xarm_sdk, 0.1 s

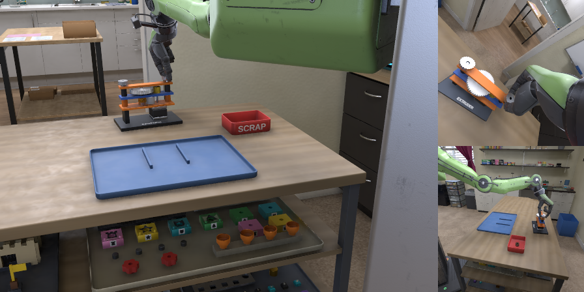R 648 -498 989, -20 -12 -97, 84 -53 -11, 10, tips 15 30 124, 16 66 125, 7 44 67, -10 41 59. Base. Camera -135 445 1245, 51 -78 -36, -84 -54 -1
arm.set_servo_cartesian([647.5, -497.8, 988.7, -173.5, 11.9, 59.0])
arm.set_gripper_position(91)
arm.move_thumb(15.1, 29.5, 123.8)
arm.move_index(15.6, 65.5, 125.0)
arm.move_middle(6.6, 44.1, 66.6)
arm.move_ring(-10.1, 41.2, 58.6)
base.move(0.0, 0.0, 0.0)

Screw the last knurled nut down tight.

arm.set_servo_cartesian([646.3, -499.6, 989.1, -173.8, 0.9, 36.9])
arm.set_gripper_position(0)
arm.move_thumb(16.6, 42.2, 120.5)
arm.move_index(17.0, 53.8, 121.8)
arm.move_middle(6.5, 44.1, 64.4)
arm.move_ring(-10.1, 41.7, 56.4)
base.move(-0.1, 0.0, 0.0)
